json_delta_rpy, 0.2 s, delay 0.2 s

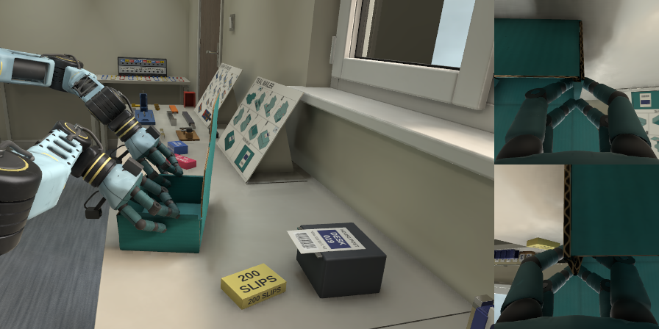R 499 -96 70, 78 -19 -60, 23 97 0, 9, tips 18 -11 127, 19 14 129, -19 2 127, -19 -6 130. L 525 128 71, 66 -16 -74, 24 97 0, 6, tips 19 12 131, 19 -10 132, -19 -7 130, -19 6 131. Base. Camera 455 -756 397, 27 91 -31, 96 -26 6

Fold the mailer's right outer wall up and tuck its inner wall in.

{"right": {"grip": 0.00, "thumb": {"thumb_x": -0.5, "thumb_y": -1.9, "thumb_z": 5.6}, "index": {"index_x": 0.0, "index_y": 16.4, "index_z": 11.8}}, "left": {"grip": 0.00}}
